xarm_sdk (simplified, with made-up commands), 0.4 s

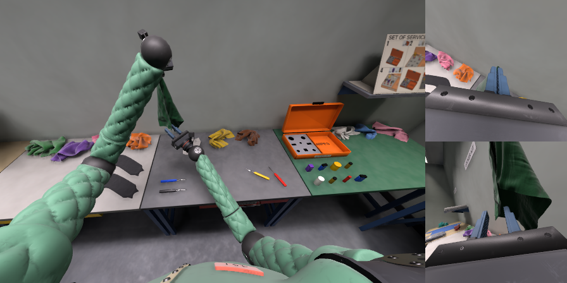R 788 180 1071, 63 68 37, 74 -68 0, 34. L 828 181 1367, 82 29 -50, 34 -94 1, 2. Base. Head -5 44. Camera 146 -4 1581, 71 -6 -70, -9 -100 0
right.set_servo_cartesian([788.0, 180.4, 1071.3, -0.4, -68.1, -132.1])
right.set_gripper_position(261)
left.set_servo_cartesian([828.2, 181.3, 1367.1, 179.4, -60.0, 20.1])
left.set_gripper_position(14)
base.move(0.0, 0.0, 0.0)
head.move(-5.0, 43.9)

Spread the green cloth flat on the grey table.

right.set_servo_cartesian([788.1, 180.6, 1071.3, -0.4, -68.1, -132.1])
right.set_gripper_position(153)
left.set_servo_cartesian([828.2, 181.4, 1367.1, 179.5, -60.0, 20.1])
left.set_gripper_position(0)
